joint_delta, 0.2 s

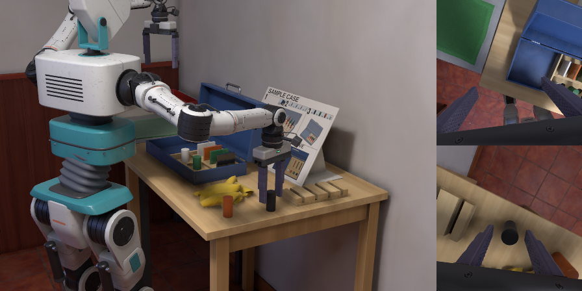R joints 101 120 -107 108 -97 85 -89, 206 -597 49, 0 0 -100, -98 20 -1, 64. L joints 131 11 -113 62 -49 98 -133, 503 75 357, 0 0 -100, 0 -100 0, 128. Torso joints 394. Base. Camera -1256 -1378 744, 79 53 -31, 56 -83 0

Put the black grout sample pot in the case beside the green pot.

R499500500500500499500460 B500500500
